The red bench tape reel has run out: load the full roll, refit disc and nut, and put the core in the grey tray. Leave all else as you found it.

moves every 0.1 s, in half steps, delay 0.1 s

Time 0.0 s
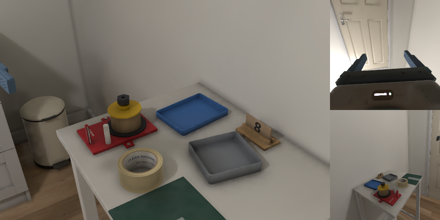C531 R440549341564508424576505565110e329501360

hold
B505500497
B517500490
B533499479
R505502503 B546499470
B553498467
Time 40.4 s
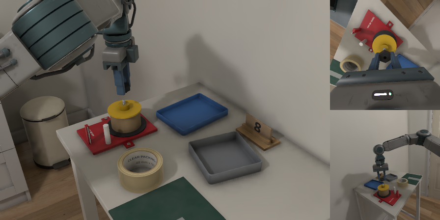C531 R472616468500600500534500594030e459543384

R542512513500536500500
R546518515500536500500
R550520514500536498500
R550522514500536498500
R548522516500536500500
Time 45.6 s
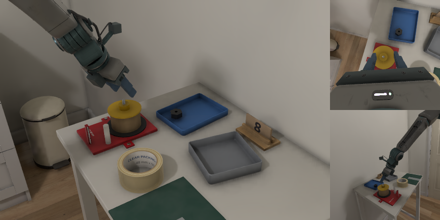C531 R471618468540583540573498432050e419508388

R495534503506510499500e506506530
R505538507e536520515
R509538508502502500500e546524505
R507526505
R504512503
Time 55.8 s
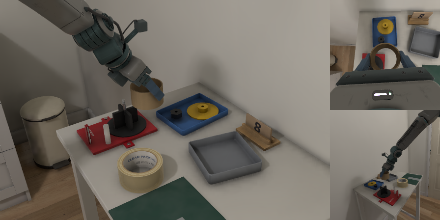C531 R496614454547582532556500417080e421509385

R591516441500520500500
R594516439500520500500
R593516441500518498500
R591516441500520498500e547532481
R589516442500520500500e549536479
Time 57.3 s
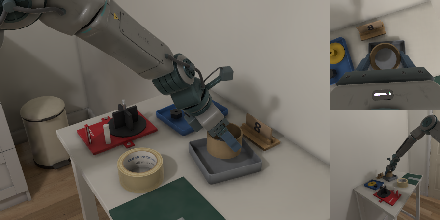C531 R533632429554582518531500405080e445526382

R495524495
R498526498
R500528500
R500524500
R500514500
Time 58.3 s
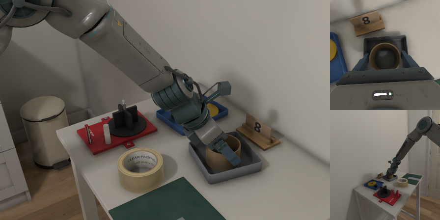C531 R533639428554582518531500405091e446528389

R500500498
hold
hold
hold
R500478500
R498454500
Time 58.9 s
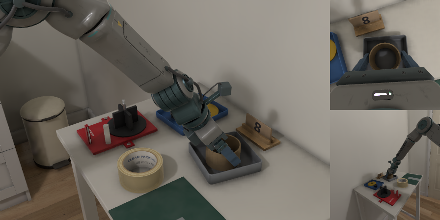C531 R533639428554582518531500405091e446528387

R492430498
R480420496
R449438490e450456465
R420464482498498502500e436450483
R405484477e426448502
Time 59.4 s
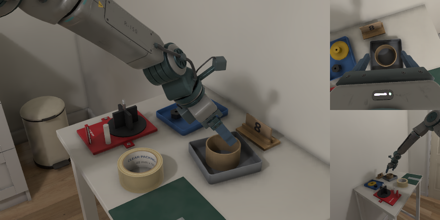C531 R525622426554582517531500405091e434517378

R401492476500498502500e422452511
R401496476499498504500e422456513
R401496476499498504500e422460513
R399496476e418464512
R401498476500498502500e418470514
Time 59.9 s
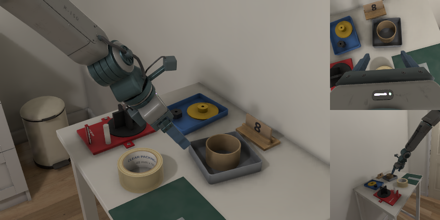C531 R498619420552583518533500406091e412505382

R416502481e431478517
R432506484499498504500e445486518
R444512487e462492509
R467518491498500502500e494500491
R486524497e522504480
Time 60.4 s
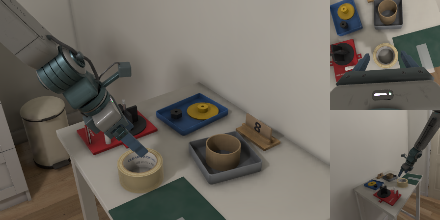C531 R478621415550585518534499406091e399502384

R500524502500500500500e535506478
R502516502e527506485
R500506502e511502494
Re502502498
hold
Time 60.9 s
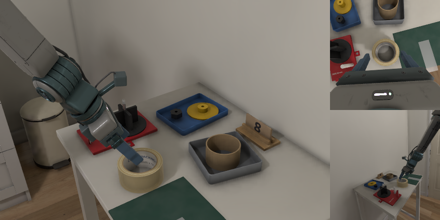C531 R478624416550585518534499406091e404503380

hold
hold
R506516499500500500519
R510534500
R516546501502500500500e571526473
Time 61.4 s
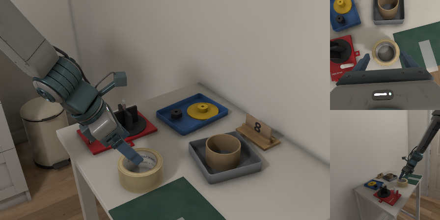C531 R479627416550585517534499406110e410504378

R516550503e576532474
R515548505e571534480
R515542505
R511534504
R507526504
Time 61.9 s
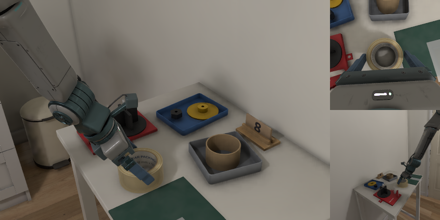C531 R483639416550585518534500406110e428513373

R504514501
R502504500
hold
hold
R500500500500500500486
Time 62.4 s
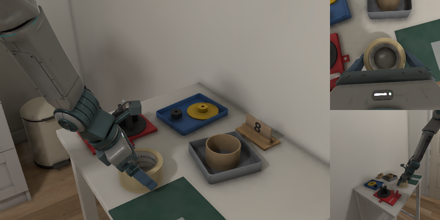C531 R484642417550585518534500406110e430515372

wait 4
R500500500500500500490
hold
hold
R499478504500498500500
R498454510500496500500
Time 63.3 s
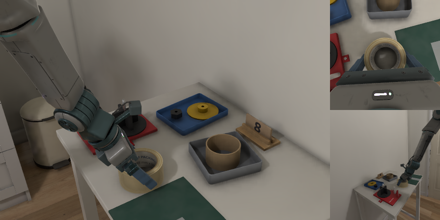C531 R484640417550585518535500406104e428513373

R489436533500492500500
R485432554500488500500
R485444562498486500500
R486462560500486500500
R486472558500488500500
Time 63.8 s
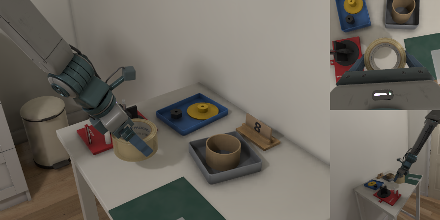C531 R480625430548585523545500411104e410505386

R487474555500488500500
R487472555500488500500e489496506
R488476551500488502500e503500486
R488476551500488502500e508502481
R482468568500484500500
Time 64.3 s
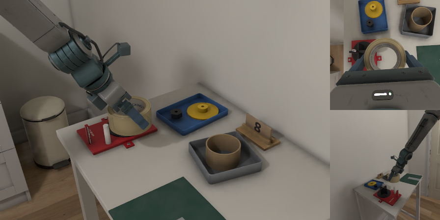C531 R477619445545585529554500416104e407504387

R479460586500480500500
R475472593500478500500
R478492589500478500500
R483524566502484500500
R491550537502492500500
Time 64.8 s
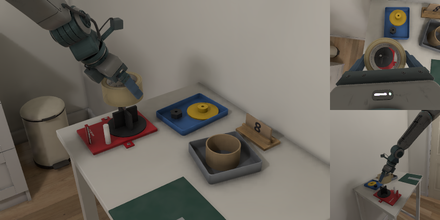C531 R472615467539585536568500427104e414507390

R495556515500496500500
R499546506500498500500
R500526500
R500508498
hold
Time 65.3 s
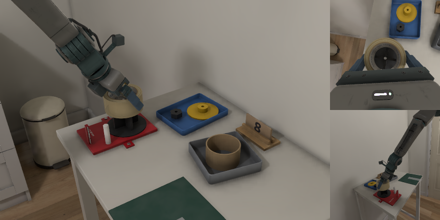C531 R471625470538585537570500428104e416509400

hold
R502510500e504504509
R502522500e504508523
R500530500
R498532500
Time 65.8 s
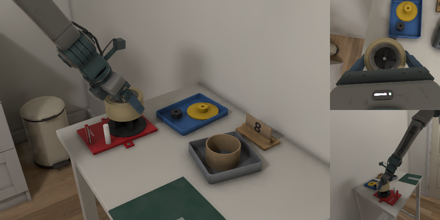C531 R472629470538585537570500428104e416511403

R500532498e534518503
R502532498e542520496
R500530502e542522494
R498528502e538520493
R500516500e524514495
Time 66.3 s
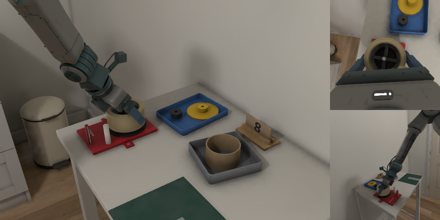C531 R472638470538585537570500428104e427516403

R500504500e507504497
hold
hold
R500502500500500500510
hold
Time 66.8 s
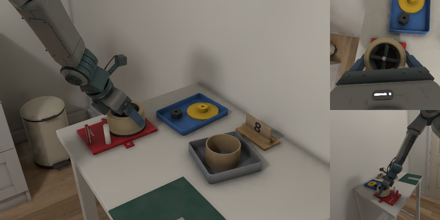C531 R471639470538585537570500428110e428517402

hold
hold
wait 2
R500480498
R500460498
R498456500e435470518
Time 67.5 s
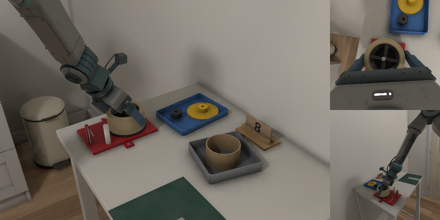C531 R472634469538585537570500428110e423514403

R498462500e439476520
R502464500e458482504
R502464500e488488477
R502466498e504492462
R524464505500502500500
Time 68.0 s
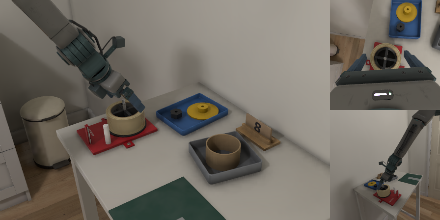C531 R472624470538585537570500428110e414509401

R554464515500504498500
R582482520500506498500
R593502523502506498500
R597514524502508498500
R600514522502508498500
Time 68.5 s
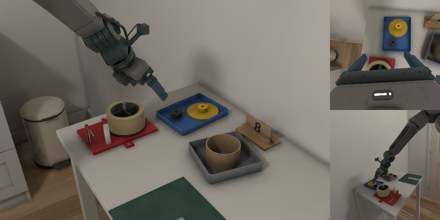C531 R493621475542584536565500424110e429516398

R599514524503508496500
R597516524503508496500e563554513
R591520524503506496500e560558514
R586526521503508496500e551558518
R562532516503506496500e536548524
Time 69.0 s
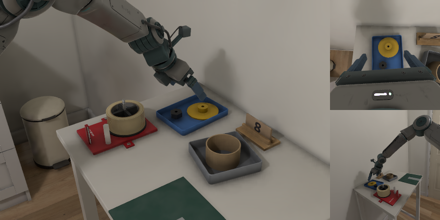C531 R520628481546582534559500419110e446532402

R534534513502504498500
R513522507500502498500
R504508503
hold
hold
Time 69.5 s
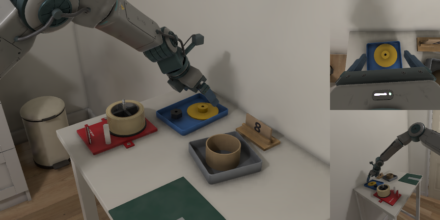C531 R523632482547581534558500419110e449536405

R504514501500500500460
R505530503500500500460
R509540506500500500461
R511540506
R507536505
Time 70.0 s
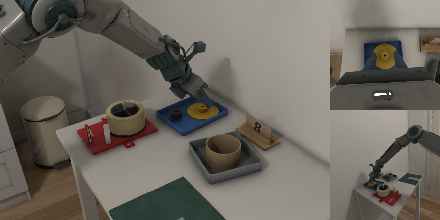C531 R525639483547581534558500419051e451541409

R505526503
R502512500
R500504500
hold
hold
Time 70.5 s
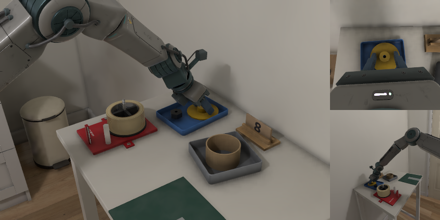C531 R526643484547581534558500419051e452543411

R500500500500500500470
hold
hold
hold
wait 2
R500478500500500500490
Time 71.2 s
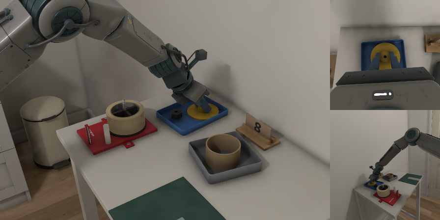C531 R526643484547581533558499419028e452543411

R498456500
R487432495
R471424490500498500500
R444434485500496500500e462440466
R423456476500494500500
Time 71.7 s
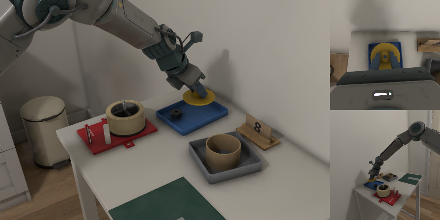C531 R519627482547581534559499420028e446532404

R411470474500492500500
R405476475500492500500
R405478473500494502500
R405478473500494502500
R405480473500492500500
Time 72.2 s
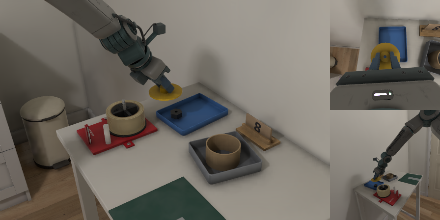C531 R494619475545581538565500424028e427515400

R405480475500492500500
R409482476498492502500
R419488476498494502500
R444506483500496500500
R471522492
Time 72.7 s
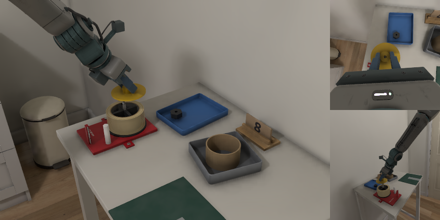C531 R472616469542581540569499428028e408506398

R490520500
R498508500e501502504
R500500498500500500500e507500493
hold
hold
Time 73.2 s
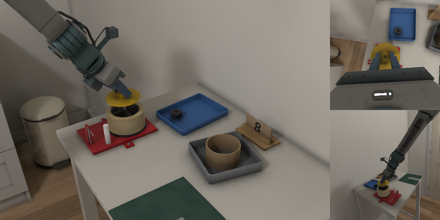C531 R471619468542581540570500428028e406506401

hold
R500502500
R498506502e493502513
R498510502e480502531
R498510502e467504544
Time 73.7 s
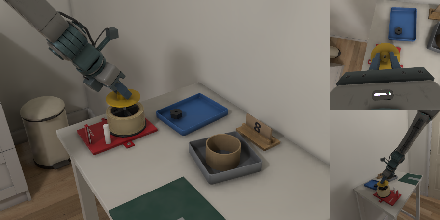C531 R470620469542581540570500428028e404506404

R500508500e471504541
R500510500e482504529
R500512498e491506523
R500510500e492506519
R500508500e495504517
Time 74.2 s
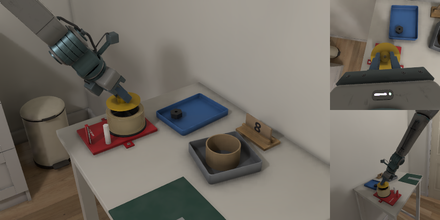C531 R470622469542581540570500428028e399507412

R500510500e495504515
R498508500e496504511
R498502502e497502505
R500500500e500500502
R501500496e502500498
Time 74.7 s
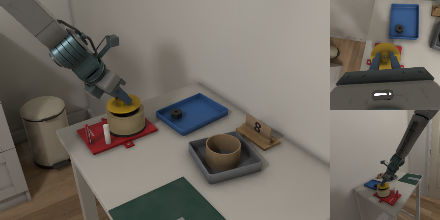C531 R470624469542581540570499428028e398508415

R499500496e500500498
R496500497e498500500
R498500502e502500502
R503502505e505502503
R504504503e503504505
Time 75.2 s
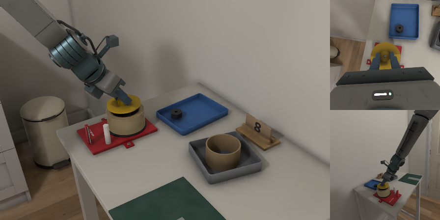C531 R471624469542581540570499428027e399508415

R502504500e498504508
R498504500e495502507
R496504499e495502505
R498504500e496502507
R500506500e500504510
